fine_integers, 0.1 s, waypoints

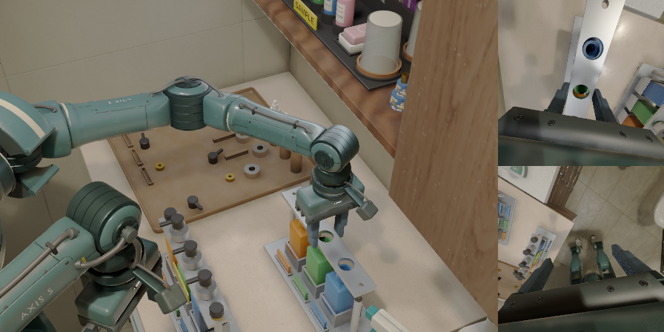R 417 -9 353, 0 0 -100, 0 -100 0, 110. L 550 405 159, -1 0 -100, -66 -75 1, 43. Base. Camera 750 -380 1063, -30 67 -67, 92 39 -2
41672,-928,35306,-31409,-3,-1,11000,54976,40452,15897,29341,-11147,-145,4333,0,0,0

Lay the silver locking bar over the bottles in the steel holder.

41630,-912,35314,-31407,-2,0,11000,54811,40422,15471,29357,-11106,-112,3507,10,-1,5
